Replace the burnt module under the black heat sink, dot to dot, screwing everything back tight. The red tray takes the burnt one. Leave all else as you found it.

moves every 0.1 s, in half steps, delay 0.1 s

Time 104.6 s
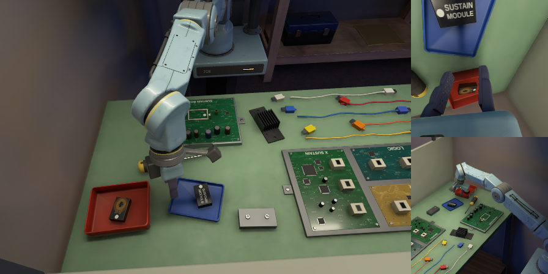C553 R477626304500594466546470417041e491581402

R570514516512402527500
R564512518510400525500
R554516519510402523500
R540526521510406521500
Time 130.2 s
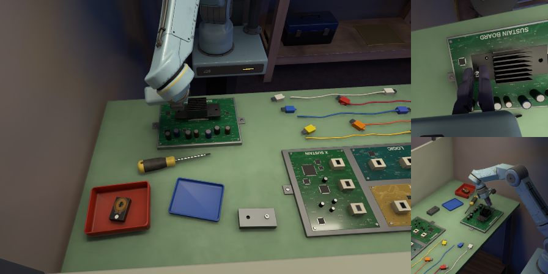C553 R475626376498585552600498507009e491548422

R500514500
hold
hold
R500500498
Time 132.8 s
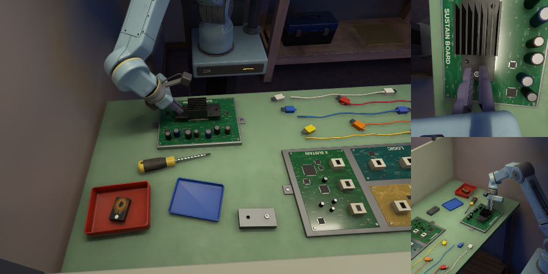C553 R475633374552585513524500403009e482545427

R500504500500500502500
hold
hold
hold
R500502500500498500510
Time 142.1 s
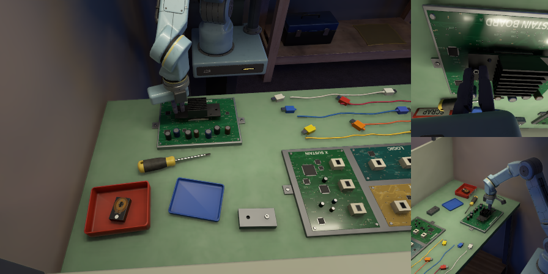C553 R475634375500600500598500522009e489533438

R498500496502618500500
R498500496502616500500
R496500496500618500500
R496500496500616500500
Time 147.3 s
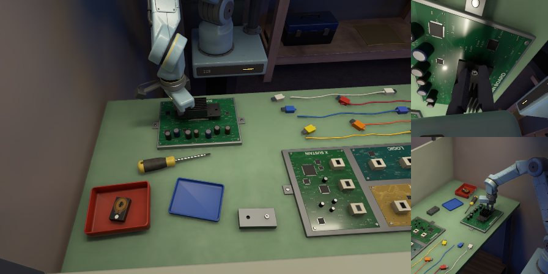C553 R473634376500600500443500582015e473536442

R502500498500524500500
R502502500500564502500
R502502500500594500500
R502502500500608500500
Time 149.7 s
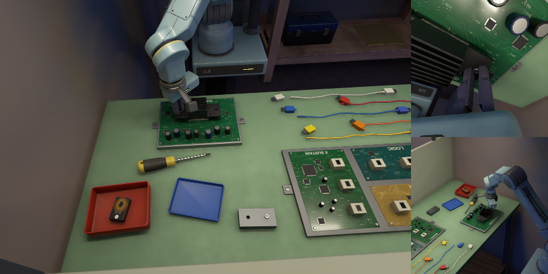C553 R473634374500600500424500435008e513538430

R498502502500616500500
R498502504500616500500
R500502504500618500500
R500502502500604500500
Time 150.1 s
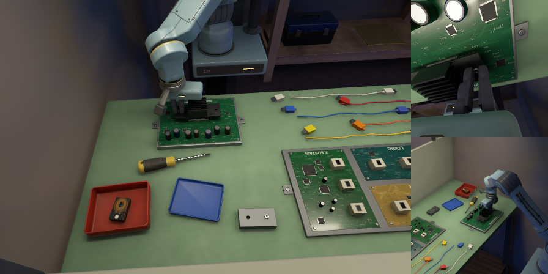C553 R473634375500600500402500517008e522543427

R500502502500580500500
R500502500500550500500
R500502500500522500500
hold
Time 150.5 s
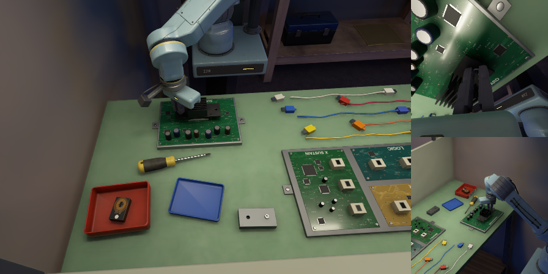C553 R473634375500600500423500564008e530548424

hold
R496500500500478500510
R492500501500452500507
R494502499500424500500
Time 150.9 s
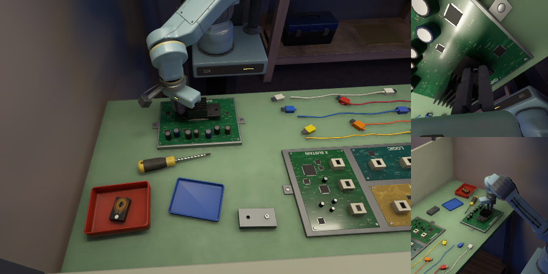C553 R473634375500600500417500556015e530547424

R497500494500402500500
R499498492500392500500
R499500492500390500500
R501500494500390500500
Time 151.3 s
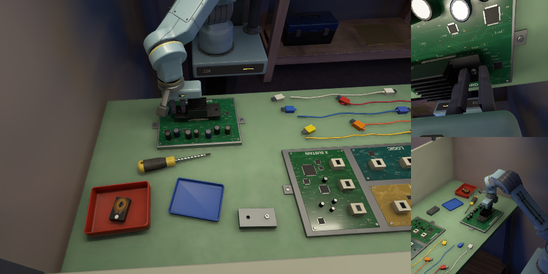C553 R472634374500600500401500485016e521542427

R504500496500392500500
R506498495500390500500
R506500495500388500500
R506500495500390500500
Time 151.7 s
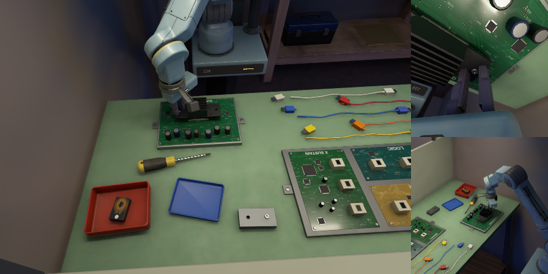C553 R473634373500600500444500417016e512538430

R508500497500390500500
R508500499500392500500
R506500503500390500500
R504500504500390500500
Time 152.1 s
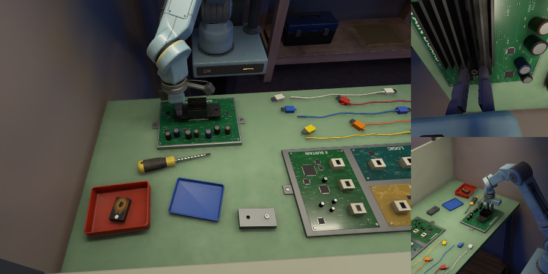C553 R474634373500600500525500403016e504535433

R506500503500392500500
R507502505500390500500
R505502506500392500500
R499500506500416500500
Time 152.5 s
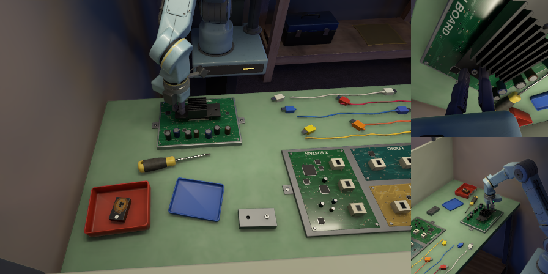C553 R476634374500600500588500453016e497534435

R496500504500446500484
R496500502500492500500
R498500498500534500500
R498500498500572500500
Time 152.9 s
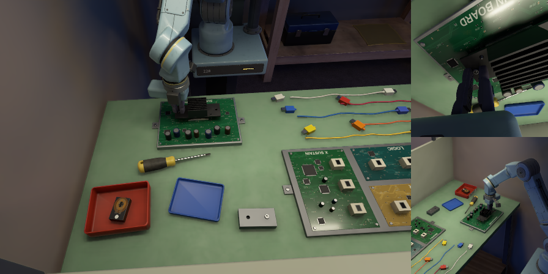C553 R475634374500600500597500477010e493533437

R498500496500598500500
R496500496500612500500
R496500498500612500500
R496500498500608500500
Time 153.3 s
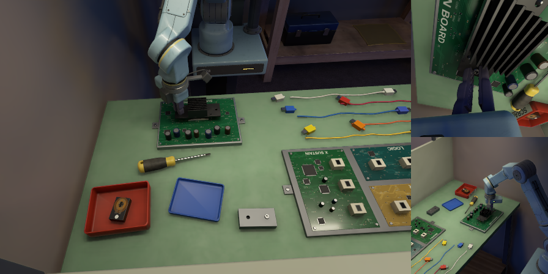C553 R475635374500600500556500417009e499534435

R496500498502608500500
R494500501502608500500
R494500501500610500500
R496500502500610500500
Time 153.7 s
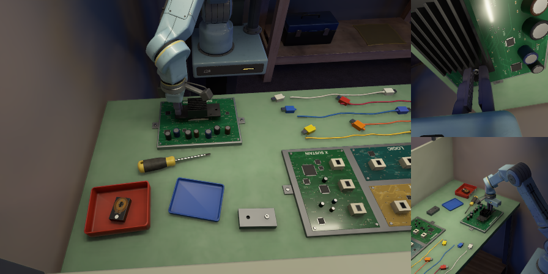C553 R474635373500600500477500403009e507536432

R496500502500608500500
R496500502500610500500
R496500504500612500500
R498500504500610500500
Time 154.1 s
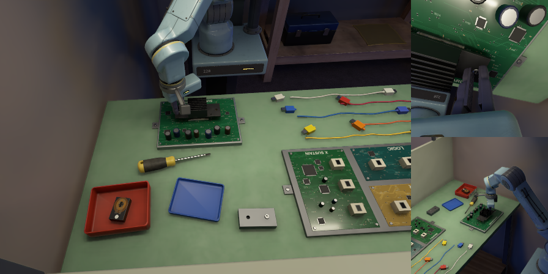C553 R473634374500600500412500452009e515539429

R498500504500610500500e539522487
R500500504502612500500
R500500504500606500500
R500500502500582500500
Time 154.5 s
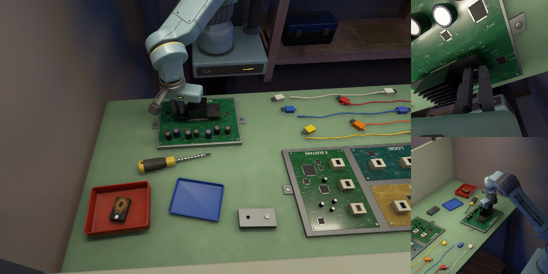C553 R473634375500600501406500533009e524544426

R500500502500556500500
R500500500500532502500
hold
hold
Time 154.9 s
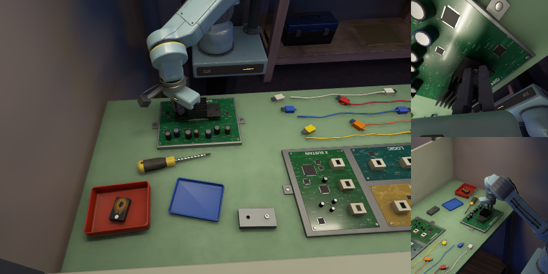C553 R473634375500600500424500565009e530548424

R500500500500498500510
R500500500500498500506
hold
hold
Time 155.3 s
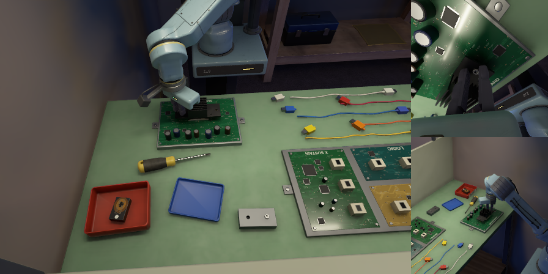C553 R473634375500600500424500564015e530548424

hold
R498500500
R498498502
R498494502
R500490500
R500478500
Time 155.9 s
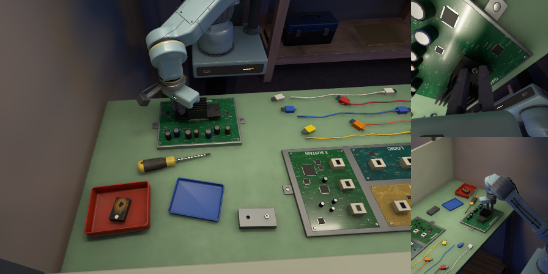C553 R472633376500600500423500564015e530548424

R500464498
R503460494496494500500
R511464483492488499500
R527476460490482499500
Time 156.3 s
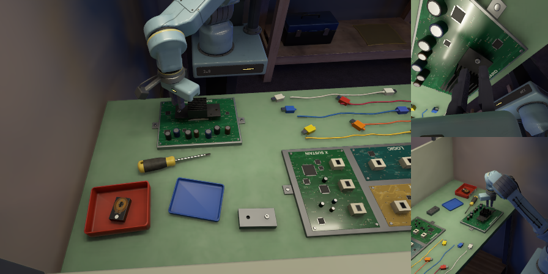C553 R473626374500600498421501562015e530545427

R540490434486476499504
R555498415484472499500
R562498404482472500500
R565500398482472500500
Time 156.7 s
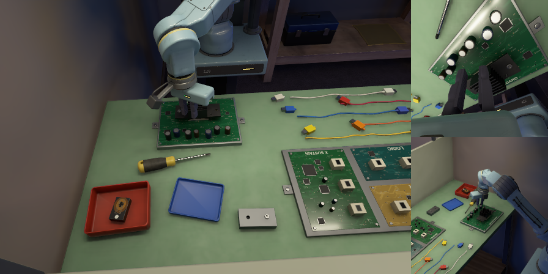C553 R483624359502599488411507546019e530545427

R565500398482472500500
R565502400480472502500
R565504400480472504500
R567510396480472504500
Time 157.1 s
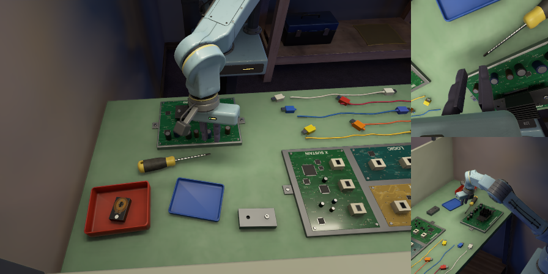C553 R497624337505597475404511525019e532552421

R565518398480472504500
R564520402480472506500
R565520400478472506500
R562520404478474506500
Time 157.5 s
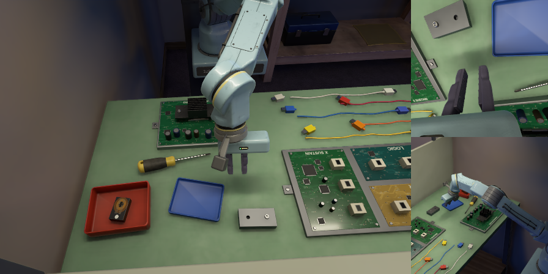C553 R511627315507593463400509503019e532564412

R558522409481476508500
R549524423481478508500
R537528441483478508500
R523524464486484505500
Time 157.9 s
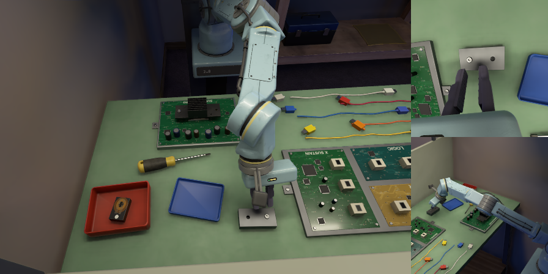C553 R522632297510587453401503484019e528581403

R509520483490490503500
R502510496
hold
hold
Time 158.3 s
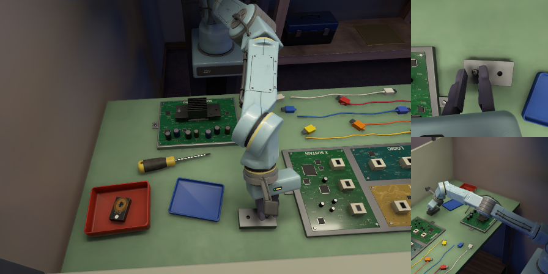C553 R525636294511585448403500478019e527587401

hold
R500502500
R502504500
R502508500
R502510500
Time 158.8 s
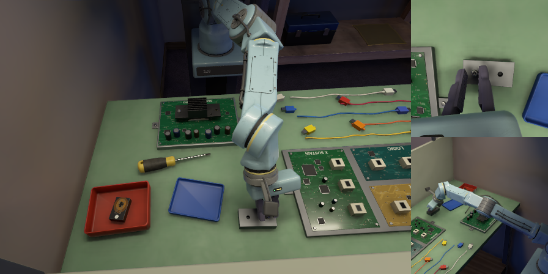C553 R525636294511585448403500478019e527587401

R502510500
R502508500500500500495
R504504502
R504502502
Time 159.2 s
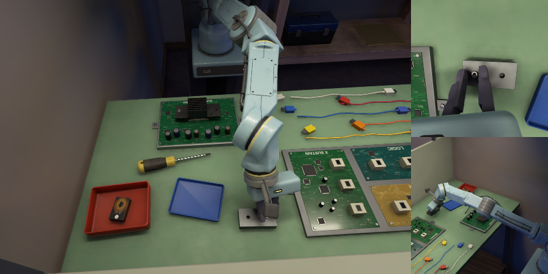C553 R525638294511585448403500478016e528588401

R504500502
hold
R502500500500500500486
hold
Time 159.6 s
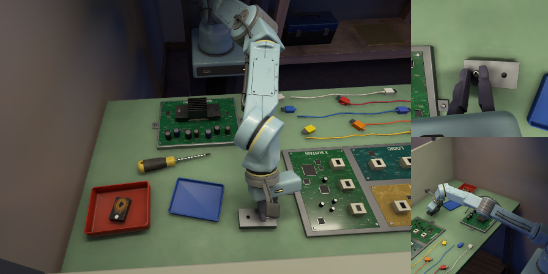C553 R526638294511585448402500478012e528587401

hold
hold
R500500500
hold
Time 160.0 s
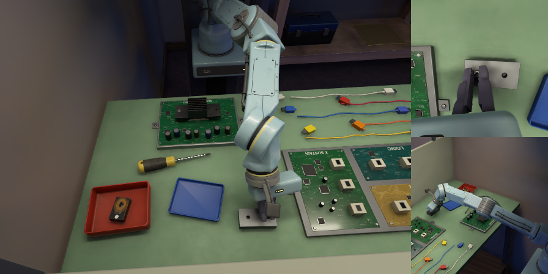C553 R526638294511585448402500478009e528587401

hold
R500496500
R500490500500498502500
R500480502501492508500
R498474504499482514500
R497470514500460528500
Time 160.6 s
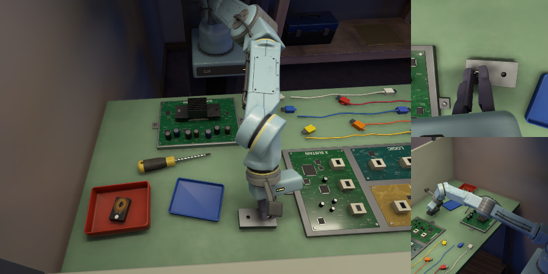C553 R526636294511585449403497475009e528587402

R494472529502440544500
R490478543503426552500e514436527
R487482555503418556500e515422535
R485486560505416558500e516424541
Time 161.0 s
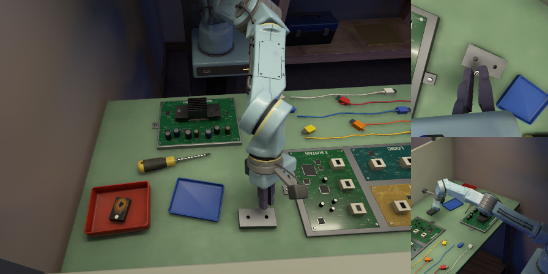C553 R525630300506588453426472439009e530578405

R488488563507414560500
R486488564509414555500
R484490564513414555500
R484490564517414553500
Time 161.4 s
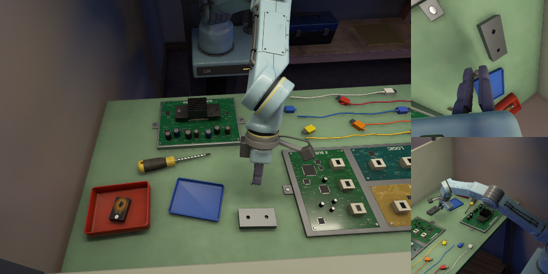C553 R522627313496591458494458410009e532561414

R484490564519414551500
R480490564519414551500
R480490566521412552500
R480492566522412550500
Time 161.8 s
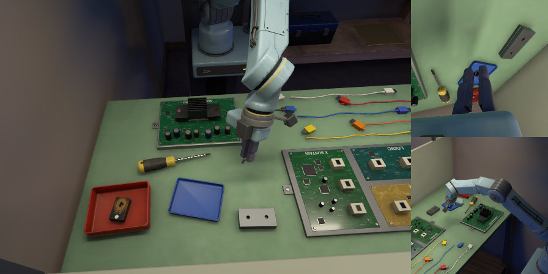C553 R518625327486592464564480425009e532550422

R478494566526414546500
R478498566530412544500
R478498566534412543500
R475500562534414541500
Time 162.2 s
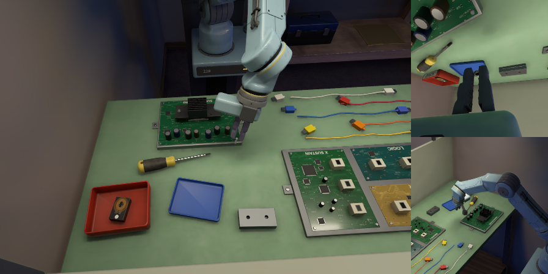C553 R514624341476592469597519483009e529540431

R475500562536414541500
R476498564538412541500
R478498564542412539500
R475498560543416534500
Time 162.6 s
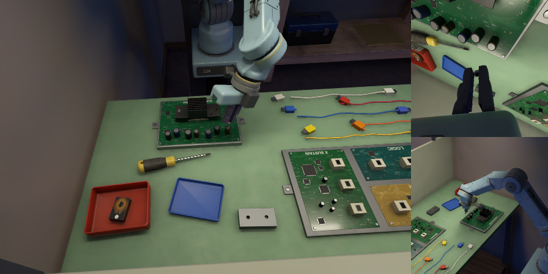C553 R509623355466591475575542551009e525534438

R473498561547416534500
R475496558549416534500
R479498554547420532500
R482508544542430526500
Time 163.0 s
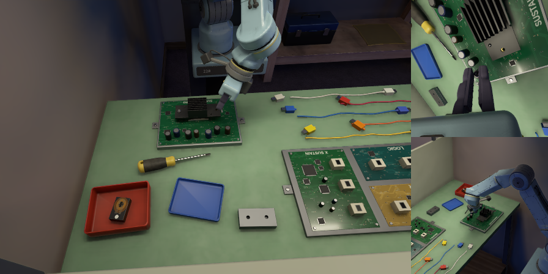C553 R503623369457588482516527595009e521529444

R487518531534444521500
R491528517521464514500
R499532506511484507500
R500524502504494502500
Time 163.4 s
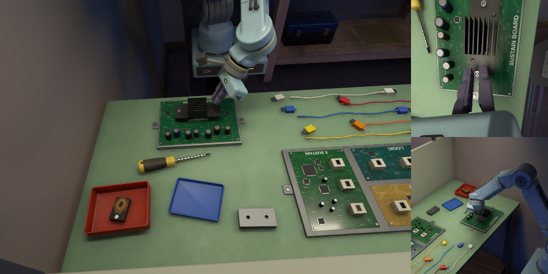C553 R500626376450585484472501596009e521528445

R502514500
hold
hold
hold
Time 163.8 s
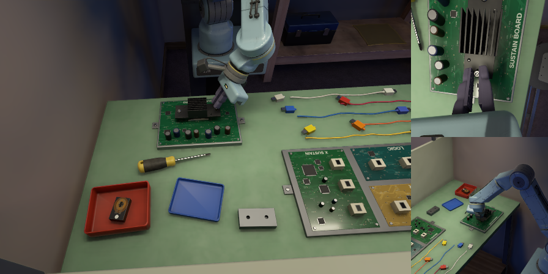C553 R500630376450585484469499595009e521529443

R500502500
R500504500
R500508500
R500510500
R500510500500506500500
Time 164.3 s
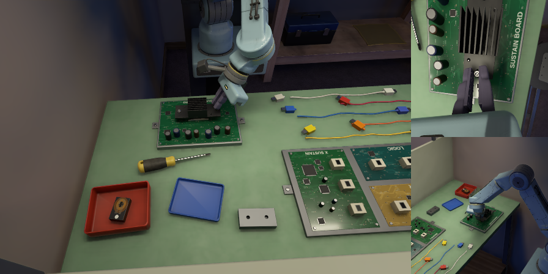C553 R500631376450585484469499595009e522529443

R500506500500514500500
R500504500500528500500
R500504502500544500500
R502506502500556500500
